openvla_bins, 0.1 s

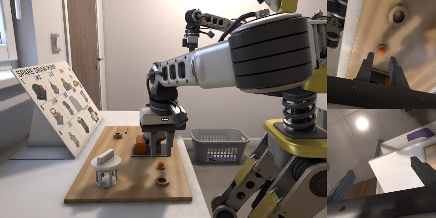R 130 -213 1093, -2 97 26, -9 25 -96, 110. L -7 114 620, -5 92 38, -97 4 -23, 30. Base. Camera 1130, 2 -97 -26

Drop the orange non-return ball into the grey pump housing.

128 128 128 128 128 128 255 128 133 130 128 128 128 70 128 128 128
